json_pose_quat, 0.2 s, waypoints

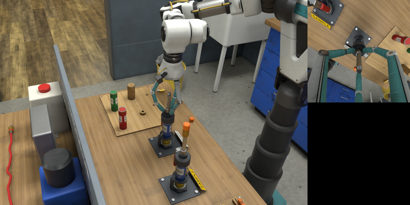R 468 -113 174, 0 -1 -100, 9 -100 2, 25, tips 0 -19 199, 17 10 199, -16 10 199. Base. Camera 842 607 804, -32 -73 -60, -92 38 2
{"arm": {"position": [0.468, -0.113, 0.174], "rotation": [0.008, 0.999, 0.047, 0.001], "gripper": 0.025, "thumb": [0.000, -0.019, 0.199], "index": [0.017, 0.010, 0.199], "middle": [-0.016, 0.010, 0.199]}, "base": [0.000, 0.000, 0.000]}

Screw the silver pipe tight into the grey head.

{"arm": {"position": [0.469, -0.113, 0.175], "rotation": [0.004, 0.988, 0.153, 0.000], "gripper": 0.026}}
